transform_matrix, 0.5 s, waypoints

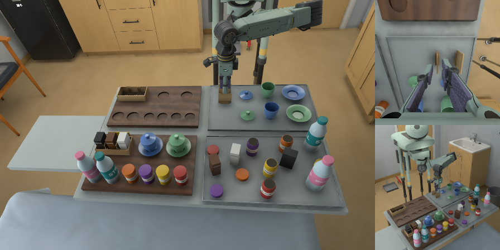R 640 -41 100, 0 0 -100, -100 -8 0, 20. Base. Camera 1445 16 804, -63 -19 -76, -18 98 -10
matrix: 0.080 -0.997 -0.004 0.640 -0.997 -0.080 0.001 -0.041 -0.001 0.004 -1.000 0.100; gripper: 0.020
base: 0.000 0.000 0.000

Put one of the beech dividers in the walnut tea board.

matrix: 0.079 -0.997 -0.004 0.640 -0.997 -0.079 0.001 -0.041 -0.001 0.004 -1.000 0.061
